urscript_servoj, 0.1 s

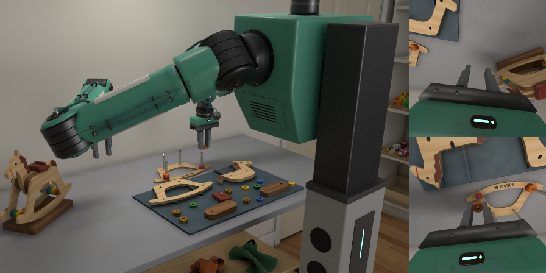R joints 83 27 -112 93 -99 65 -111, 576 -107 107, 0 0 -100, 0 100 0, 22. L joints 47 53 -53 103 67 -95 40, 561 334 175, 0 -1 -100, 1 100 -1, 34. Torso joints 720. Base. Camera -684 951 673, 73 -61 -31, -64 -77 2
servoj([1.4481, 0.4703, -1.9518, 1.6196, -1.7197, 1.1351, -1.9363]) # right
rq_move(203) # right
servoj([0.8213, 0.9252, -0.9313, 1.7910, 1.1615, -1.6544, 0.7005]) # left
rq_move(176) # left
set_torso([0.720])
set_base([0.000, 0.000, 0.0000])

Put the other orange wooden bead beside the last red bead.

servoj([1.4418, 0.4460, -1.9440, 1.5767, -1.7125, 1.1343, -1.9545]) # right
rq_move(226) # right
servoj([0.8208, 0.9261, -0.9308, 1.7925, 1.1620, -1.6542, 0.7011]) # left
set_base([0.000, 0.000, 0.0003])
